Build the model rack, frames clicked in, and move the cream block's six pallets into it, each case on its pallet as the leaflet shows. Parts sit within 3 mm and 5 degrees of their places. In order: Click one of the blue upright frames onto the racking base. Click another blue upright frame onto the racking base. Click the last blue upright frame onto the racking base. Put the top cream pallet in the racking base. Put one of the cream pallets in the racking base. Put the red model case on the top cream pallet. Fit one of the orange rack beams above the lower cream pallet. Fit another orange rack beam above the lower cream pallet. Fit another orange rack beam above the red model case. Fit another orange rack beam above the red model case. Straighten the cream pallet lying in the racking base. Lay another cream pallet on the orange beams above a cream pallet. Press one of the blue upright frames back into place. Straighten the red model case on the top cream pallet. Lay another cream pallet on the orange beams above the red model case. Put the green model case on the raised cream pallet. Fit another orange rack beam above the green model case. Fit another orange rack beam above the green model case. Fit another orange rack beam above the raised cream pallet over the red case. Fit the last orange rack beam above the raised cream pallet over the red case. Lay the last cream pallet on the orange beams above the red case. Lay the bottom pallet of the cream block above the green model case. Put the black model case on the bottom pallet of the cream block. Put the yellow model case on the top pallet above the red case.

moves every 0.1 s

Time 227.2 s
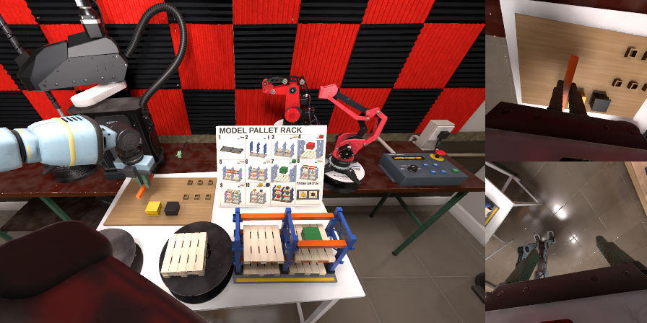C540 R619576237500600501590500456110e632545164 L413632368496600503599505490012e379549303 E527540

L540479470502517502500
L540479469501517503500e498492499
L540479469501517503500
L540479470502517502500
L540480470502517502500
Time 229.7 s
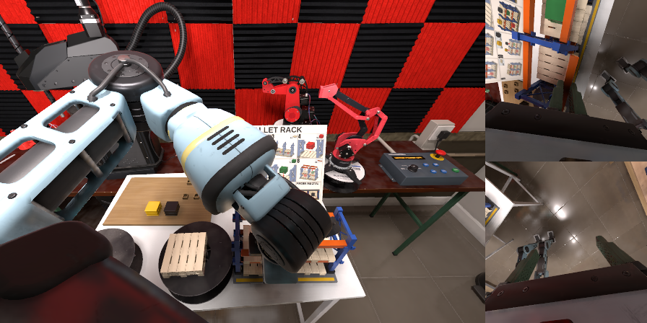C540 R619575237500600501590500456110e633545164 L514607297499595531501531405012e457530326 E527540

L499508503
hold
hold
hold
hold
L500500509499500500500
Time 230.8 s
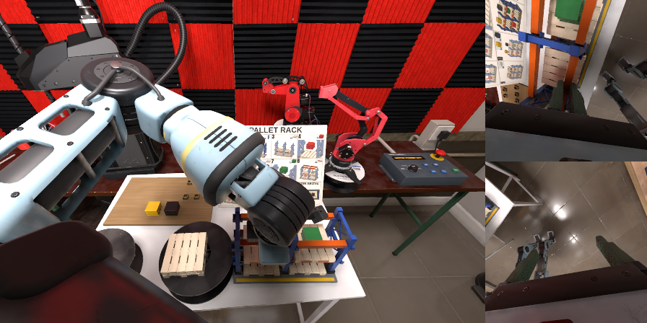C540 R619576237500600501590500456110e632545164 L514610304500596528501528404012e451533327 E527540

L501501498
L500501498
L500500498498500500500
L500500498497500500500
L500500499494500500500
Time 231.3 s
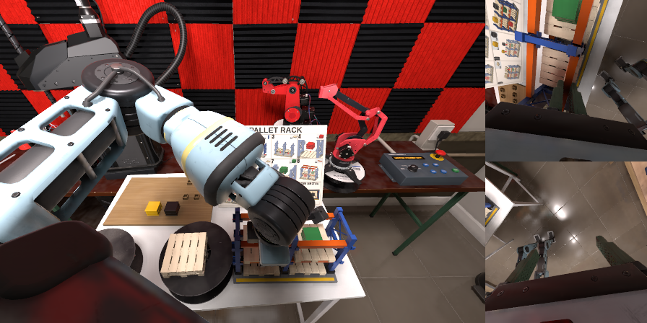C540 R619576237500600501590500456110e632545164 L514611303499597526501526403012e451533327 E527540

L500501499492500500500
L500501500491500500500
L500501500492500500500
L500502500493500499500
L500503501494500499500
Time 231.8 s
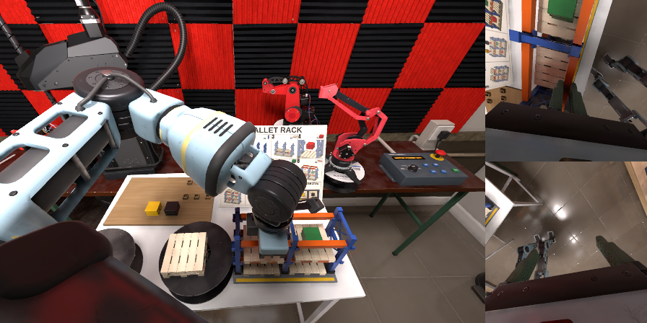C540 R619576237500600501590500456110e632545164 L514612303500599511501511401012e446536328 E527540

L500503501495500500500
L500502501496500500512
hold
hold
hold
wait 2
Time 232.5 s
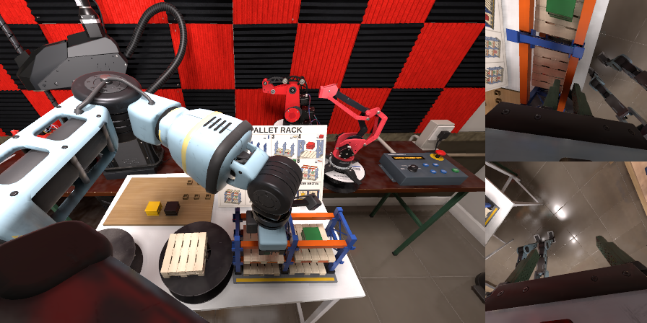C540 R619576237500600501590500456110e632545164 L514612304500600506501506400024e444538329 E527540

L500489500
L499476500
L490468501e486480497
L478468501499500500540e474479496
L464477503499499500540
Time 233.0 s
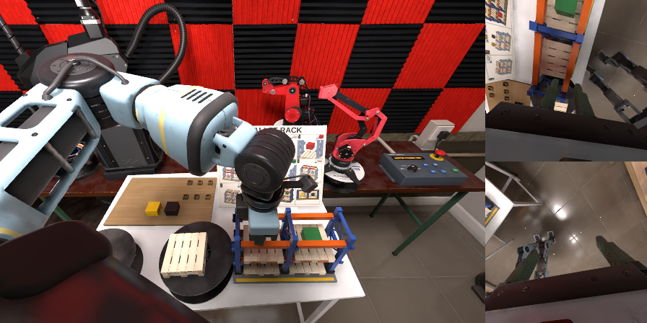C540 R619576237500600501590500456110e632545165 L507599304500600506501506400037e437531328 E527540

L452491505499499501540
L447505505498499501540
L448515503498499500540
L451523503499499500537
L453528503499499501500e451518482
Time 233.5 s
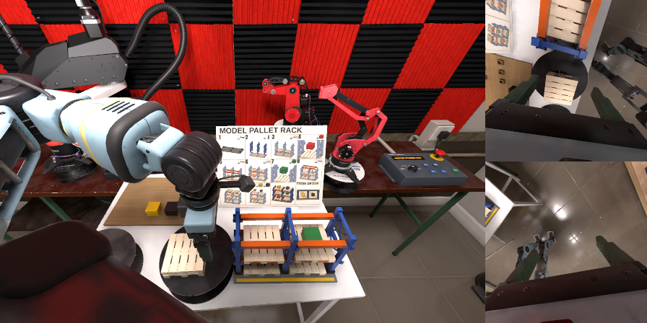C540 R619576237500600501590500456110e633546164 L480605306500600503503503400108e407537322 E527540

L457531502499499501500e456519480
L462532502499499501500e461519480
L472531502499499501500e473517485
L484528502e485513492
L493522501e495508498
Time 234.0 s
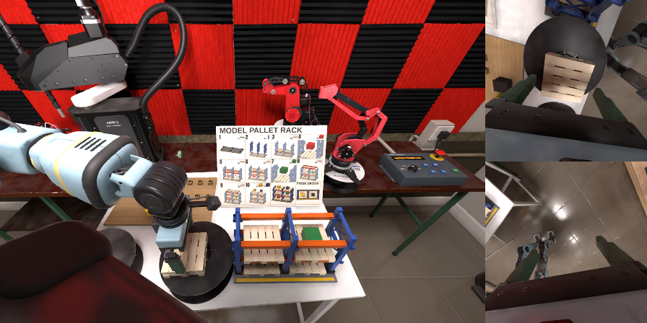C540 R619576237500600501590500456110e633545164 L465622307499600501504501400110e390546313 E527540

L497515500
L499508500
hold
hold
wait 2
L499507501499500500500
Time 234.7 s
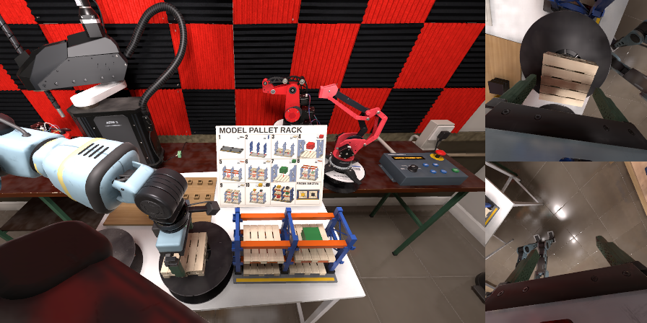C540 R619576237500600501590500456110e632545164 L464624307499600501504501400110e390547313 E527540

L498514501
L498515500
L499510500
L500505500
hold
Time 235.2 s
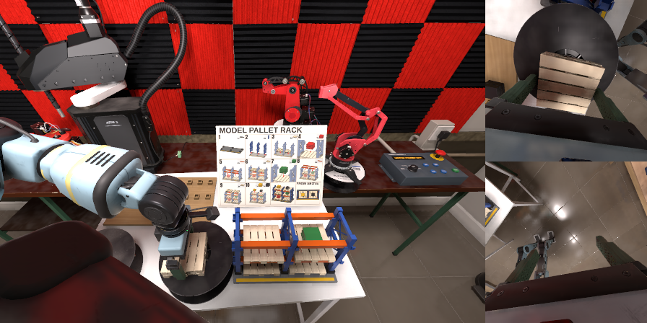C540 R619576237500600501590500456110e632545164 L463630307499600500504500400110e391549313 E527540

hold
L500500500500499499482
hold
L500500500500500500500
hold
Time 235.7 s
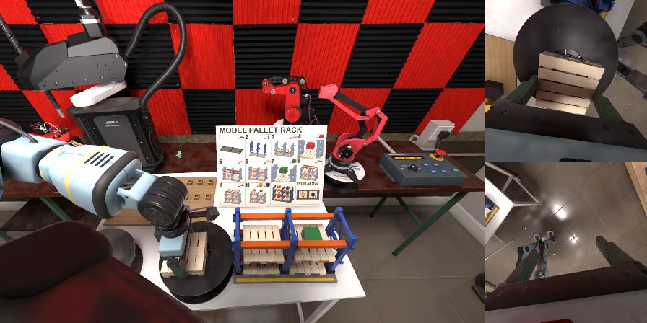C540 R619576237500600501590500456110e633545164 L463630307500600500505500400099e390549313 E527540

hold
hold
L500489500500500500490
L503477501
L510467502
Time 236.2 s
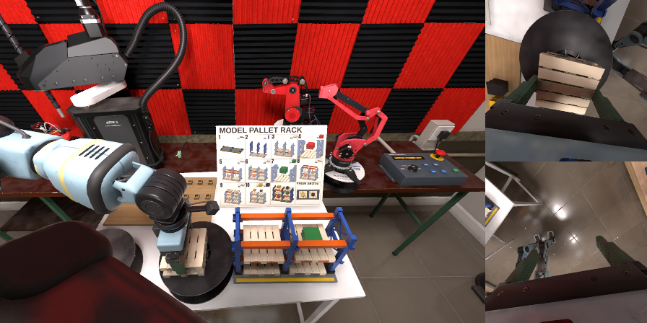C540 R619576237500600501590500456110e633545164 L464624307500600500505500400099e390548313 E527540

L516461503500501500500e511481507
L522456505e516477510
L525455506e520475511
L530458505500501500500
L536464505
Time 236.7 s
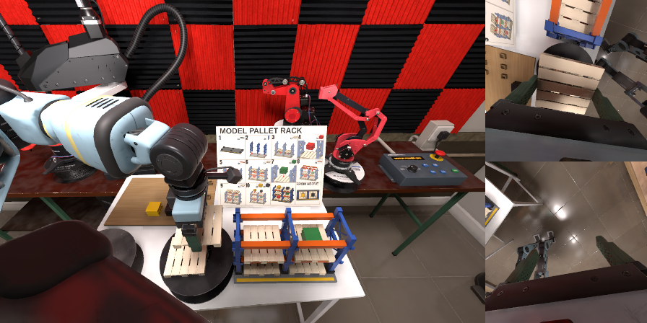C540 R619576238500600501590500456110e633546165 L478601311500600501503501400099e400537318 E527540

L544477504499501500500
L549490503
L552498503500501499500e554492514
L552501504e551493510
L546505504
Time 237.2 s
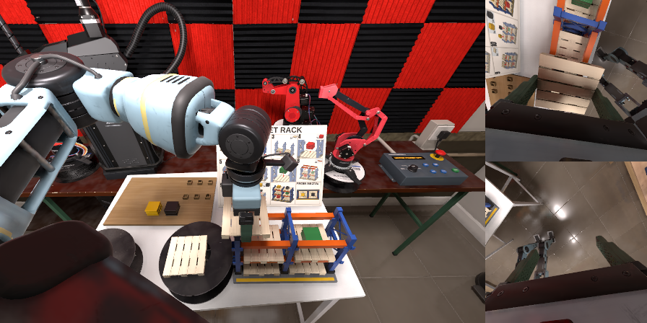C540 R619576237500600501590500456110e632545165 L505597312500600500502500400099e426530327 E527540

L537508503
L523516502500501500500
L512521501
L504520501501500499500
L500515501
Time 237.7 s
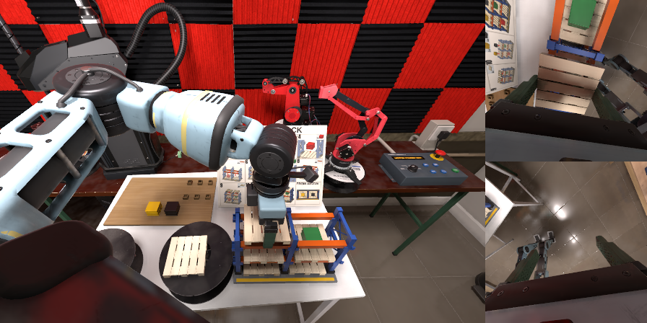C540 R619576237500600501590500456110e633545164 L514606313500600501501501400099e439535328 E527540

L499508500
hold
hold
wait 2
L500503500500500501500
L500506500
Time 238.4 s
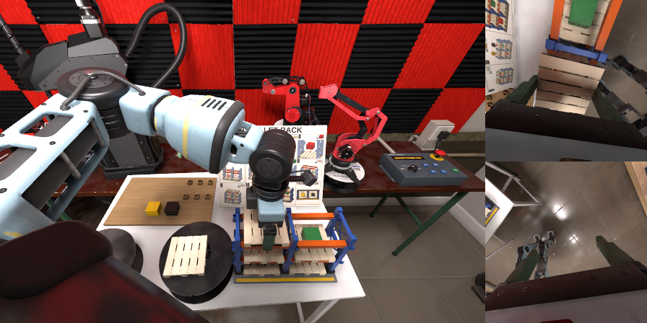C540 R619576237500600501590500456110e633545164 L514608313499600501501501400099e439536329 E527540

L500507500
L500505500499500500511
hold
hold
hold
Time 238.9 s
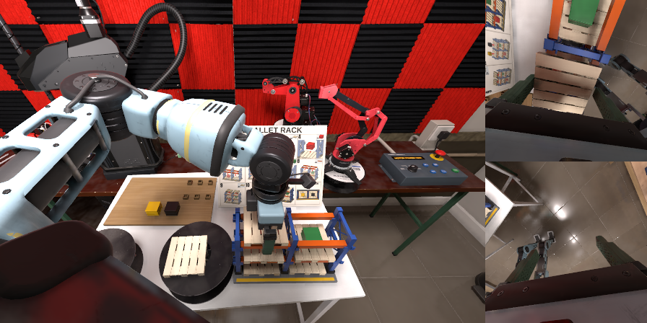C540 R619576237500600501590500456110e632545164 L514610313499600500501500400110e440537329 E527540

hold
hold
L500500500500500500482
hold
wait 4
L500499500500500500490
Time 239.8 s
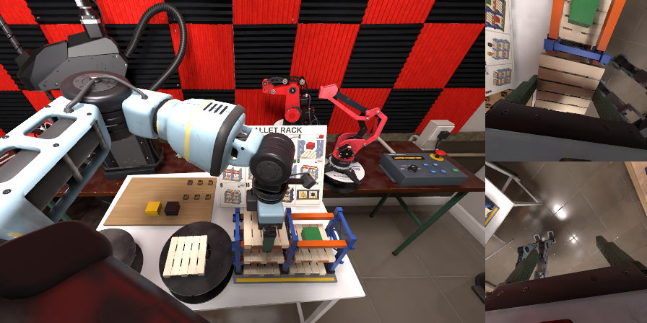C540 R619576237500600501590500456110e633545164 L514610313499600500501500400099e440537329 E527540

L500498500
L500498500
hold
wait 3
L500501500
L500502500501500500511
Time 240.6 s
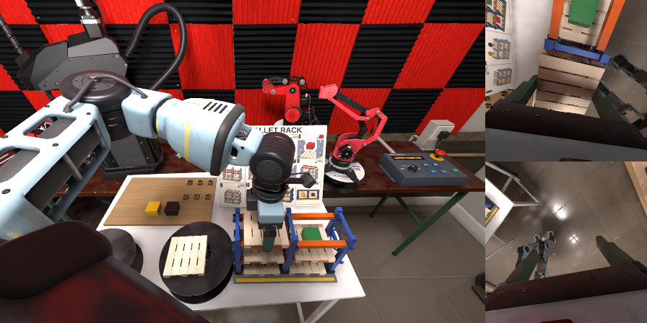C540 R619576237500600501590500456110e633545164 L514610313499600500501500400099e440537329 E527540

L500502500
hold
hold
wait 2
L500488500
L498477499e495485498
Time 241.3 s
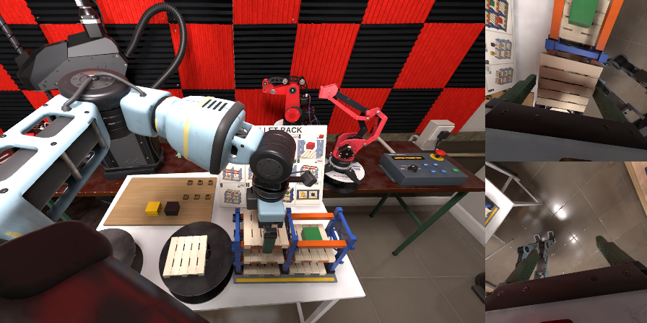C540 R619576237500600501590500456110e632545164 L514606313500600501501501400110e439537329 E527540

L484474498e481483497
L467478496499499500500e465488496
L455486494e454494494
L449496493500498500500e450500491
L450510494500497500500
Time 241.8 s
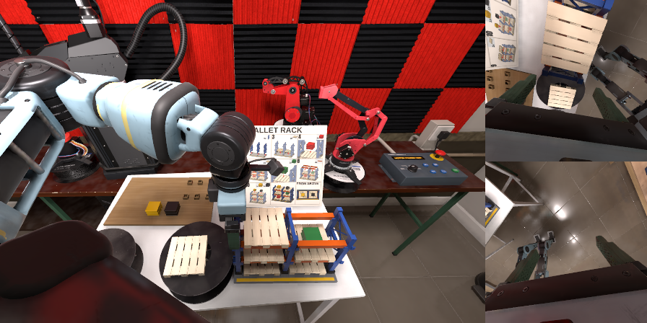C540 R619576237500600501590500456110e633546165 L493599311500600501504501400110e420532326 E527540

L453523494
L456531495499498501500
L458533496500497501500
L460534496
L464534496500498500500
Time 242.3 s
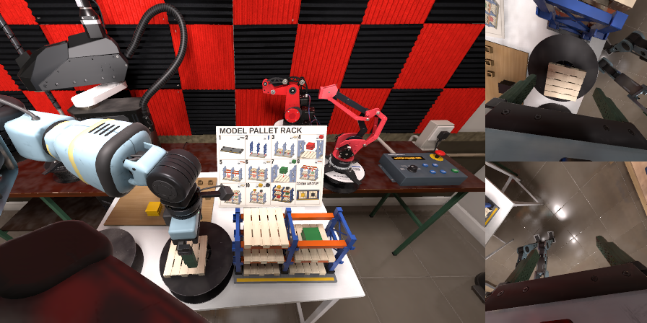C540 R619576237500600501590500456110e633546164 L470616308500600500508500400110e397543317 E527540

L474531497
L484528498e489509493
L492522500
L497515501
L499508500
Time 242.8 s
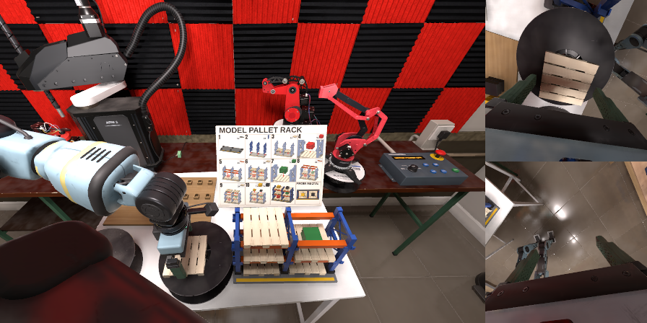C540 R619576237500600501590500456110e632545164 L463628307500600500509500400110e390548313 E527540

hold
hold
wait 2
L500507500500501501500
L500514500501503501500
L500515500
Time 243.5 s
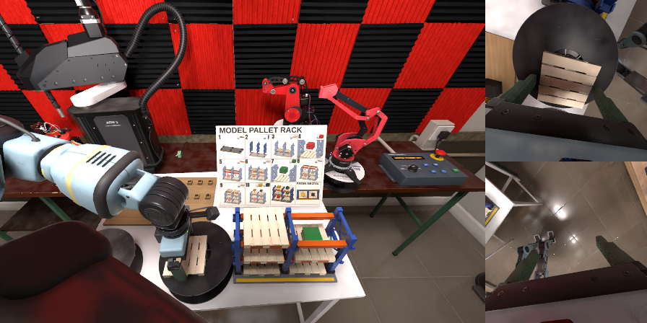C540 R619576237500600501590500456110e633545164 L464631307499600500507500400110e391549314 E527540

L500511501500501500500
hold
L500501500
L500500499500500500482
hold
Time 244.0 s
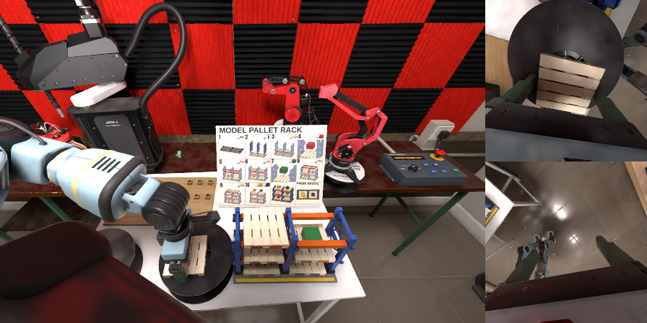C540 R619576237500600501590500456110e632545164 L464634307499600500506500400103e392550314 E527540

hold
hold
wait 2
L501489500500500500490
L503477501
L509466502
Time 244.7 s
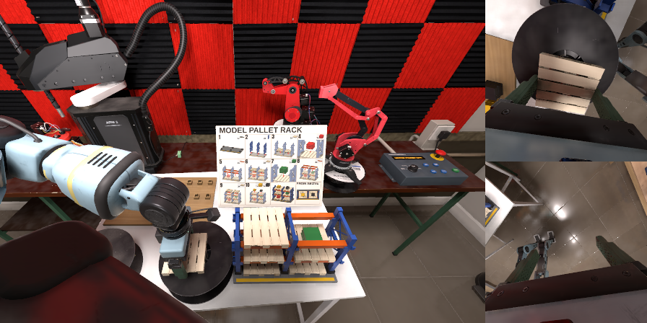C540 R619576237500600501590500456110e633545164 L464629307499600501506501400099e391549314 E527540

L515459503500501500500
L520454504e514477508
L522453504500501500500e519474509
L525454504e522474510
L529457504500501500500
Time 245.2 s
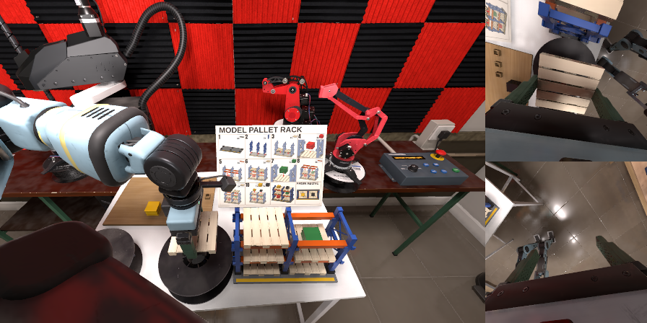C540 R619575237500600501590500456110e632545164 L474604309499600501504501400099e399536318 E527540

L538465505
L546477504499501500500
L551489503
L554497503e556491512
L554501502501501499500
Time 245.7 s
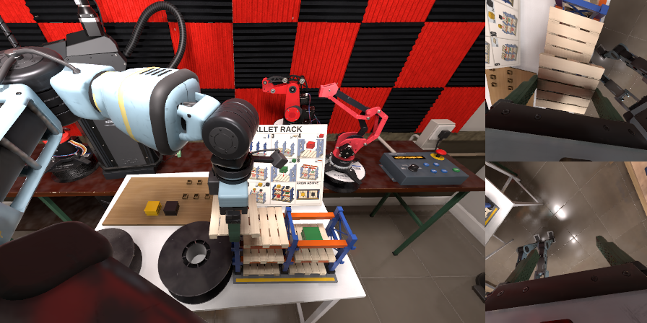C540 R619575237500600501590500456110e632545164 L499594311498600500503500400099e424528325 E527540

L554502503501501499500
L553504503
L553504503e551502498
L553505503500501499500e550504495
L553505503e549506492
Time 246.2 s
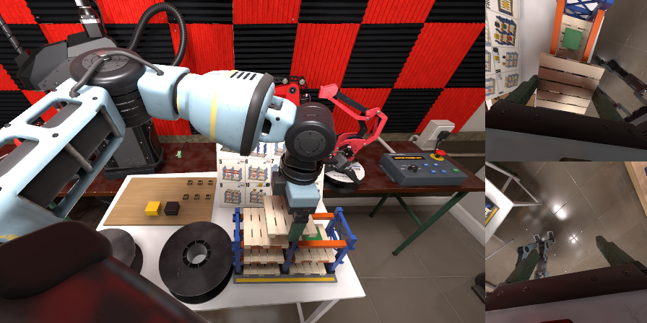C540 R619576237500600501590500456110e633545164 L529596313498600500502501400099e453529326 E527540

L547507503501501499500e542508491
L538510503e535509491
L524517503e523511494
L512522503e511513498
L504519502e504510500
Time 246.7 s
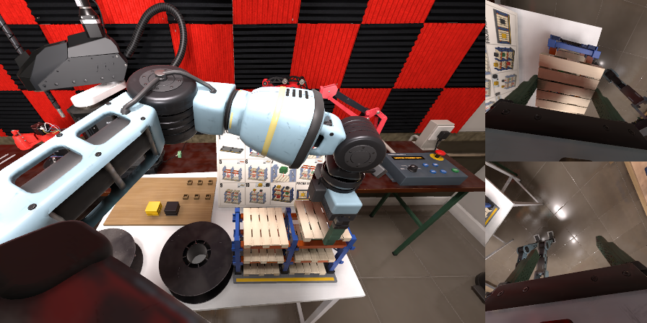C540 R619576237500600501590500456110e632545165 L546603314499600501501501400099e470535323 E527540

L500517501e501509501
L500508500e501503500
hold
hold
hold
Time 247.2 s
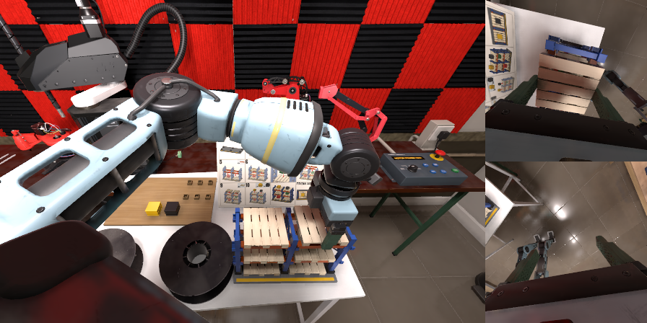C540 R619576237500600501590500456110e633545164 L546607314499600501501501400099e471537323 E527540

hold
L499503500
L499505500500500501500
L499506500
L500504500500500500511
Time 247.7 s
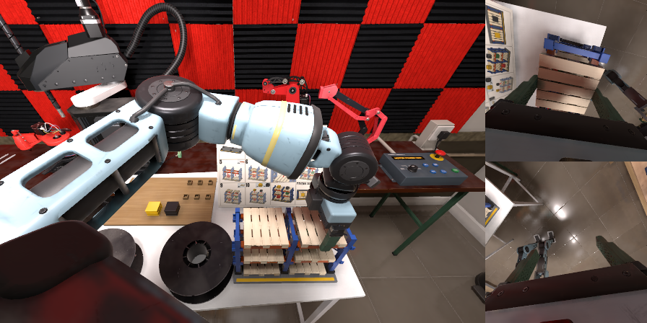C540 R619576237500600501590500456110e632545164 L546609314499600501501501400101e471538323 E527540

L500502500
L500501500
hold
hold
hold
L500488500
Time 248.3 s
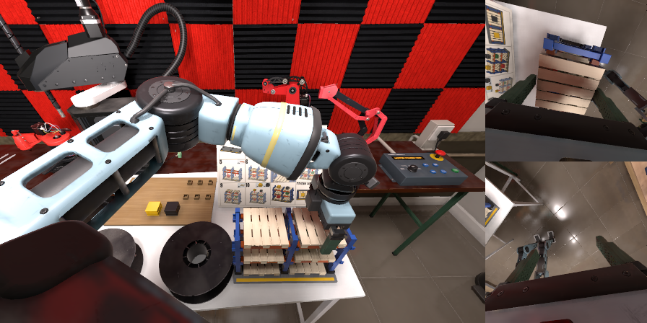C540 R619576237500600501590500456110e633545164 L546610314499600501501501400110e471538323 E527540

L497477502500499500460
L486474509500494500460
L472479516499488500460
L462486523499484501465e462487509
L457493526500483501500
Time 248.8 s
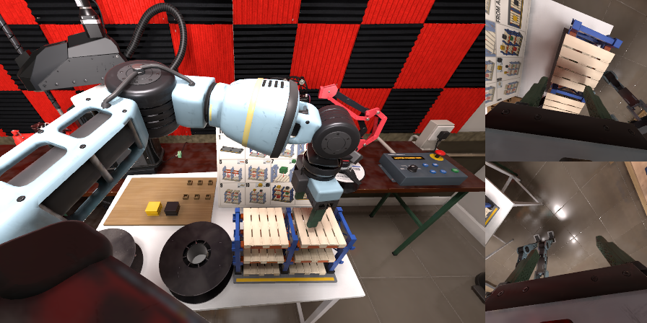C540 R619576237500600501590500456110e633545164 L536599320498600501517501401063e459532326 E527540

L455496527500482500500
L454499526500481500500
L454501525500481501500e456498502
L454503524499481501500e457500500
L454505524499482500500e456503498
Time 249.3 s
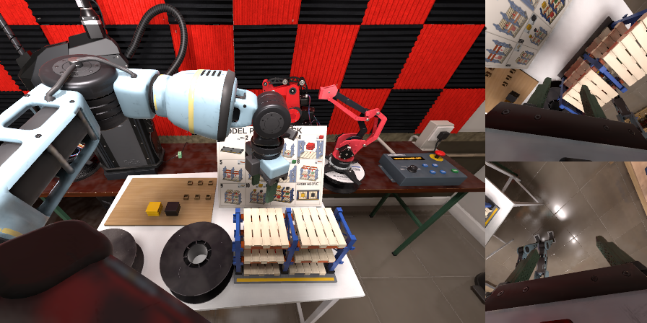C540 R619576237500600501590500456110e633546164 L511599334499600500550501413056e435531328 E527540

L453509523500482501500e457505496
L454508522500481501500e461505494
L454513519500481501500e463508493
L454516517500482500500e463510491
L455518514500482500500e463512489
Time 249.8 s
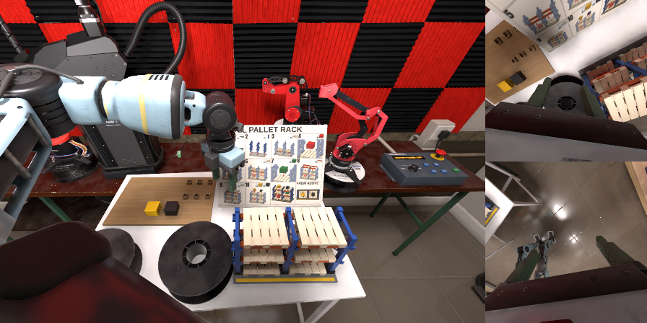C540 R619575237500600501590500456110e632545164 L485604345498600499577501436056e412534323 E527540

L455521512500481501500e466512488
L455525510500481501500e469511487
L456527509500482500500
L456527508500482500500
L456527508500481501500
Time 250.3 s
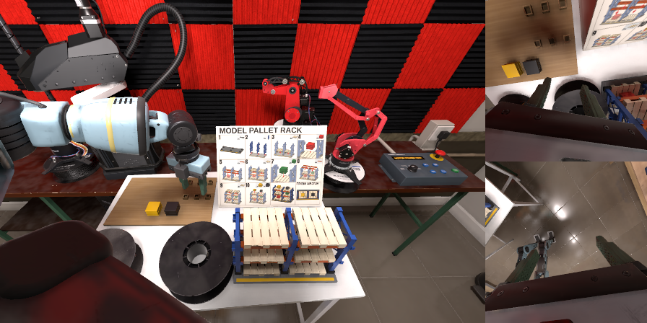C540 R619576237500600501590500456110e633545164 L460618350499600498594501466056e395542316 E527540

L456527508500481501500
L457528507500482500500
L461527507500484500500
L471527506500488501500e491505493
L483526503500493501500e500504500
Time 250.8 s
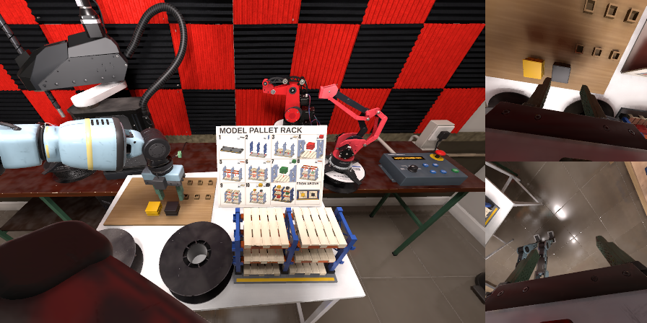C540 R619576237500600501590500456110e633545164 L439633354498600497600501497056e385548309 E527540

L493520502500497500500
L497514501
L499509499
hold
hold
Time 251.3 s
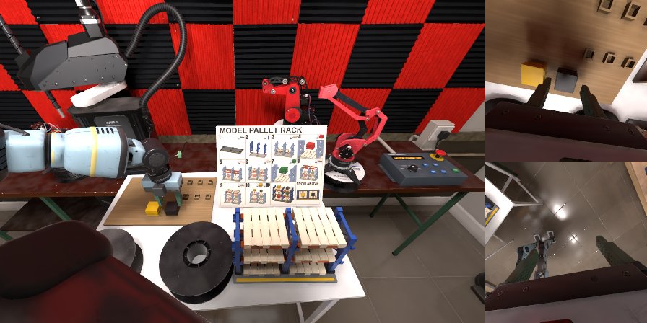C540 R619576237500600501590500456110e633545164 L437640354499600497600501499056e386550310 E527540

hold
hold
L499509501502499500500
L499518501503499500500
L499519500
L500514500
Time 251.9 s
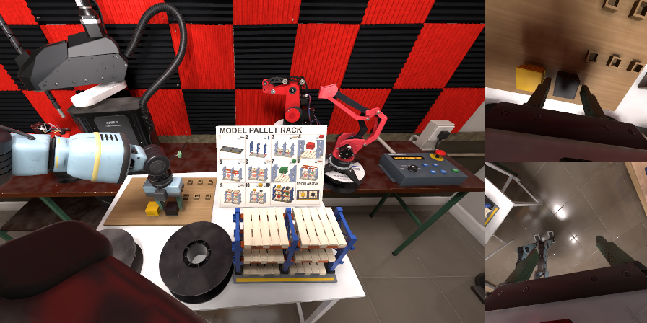C540 R619576237500600501590500456110e633545164 L437646354499600500600501500056e387551310 E527540

L500508500
L500503500
hold
L500500500500500500476
hold
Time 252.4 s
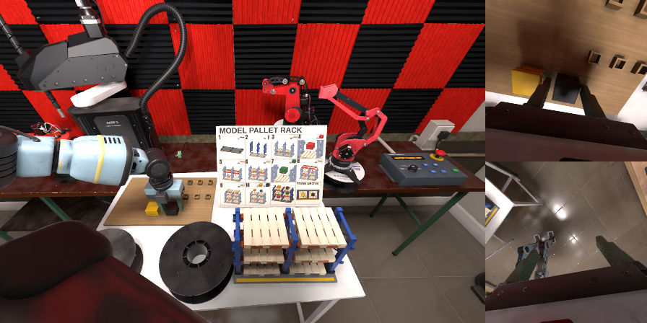C540 R619576237500600501590500456110e633545164 L437648354499600500600501500052e387552311 E527540

hold
hold
hold
hold
L500488500500500500490
L501475500
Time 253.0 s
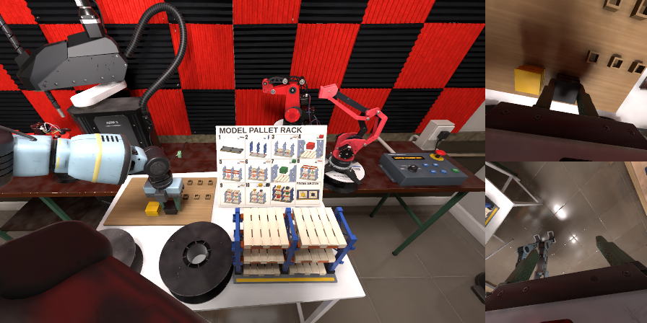C540 R619576237500600501590500456110e632545164 L437644354499600500600501500039e387552310 E527540

L509466498
L519464495e498488499
L532467492500500500500e507487506
L542472489e518489514
L547475489e523489517
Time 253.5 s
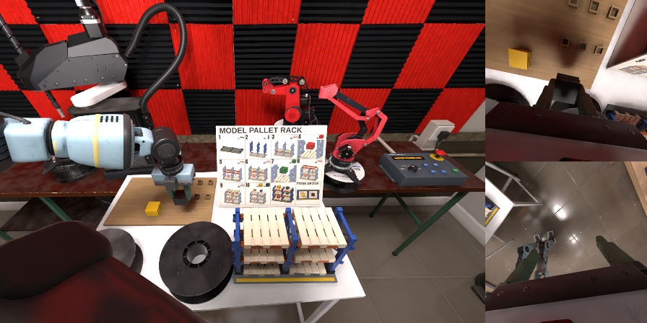C540 R619576237500600501590500456110e632545164 L452627350499600501600501500039e389545312 E527540

L547477488e525491517
L548475488e529487517
L548476487
L548476487
L547477486
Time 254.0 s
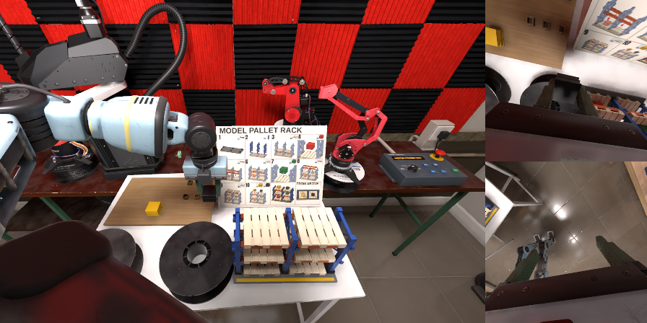C540 R619576237500600501590500456110e633545164 L478614344499600501600501500039e405540321 E527540

L547476486
L547477486e540487511
L548478485e540483508
L548478484
L548480482
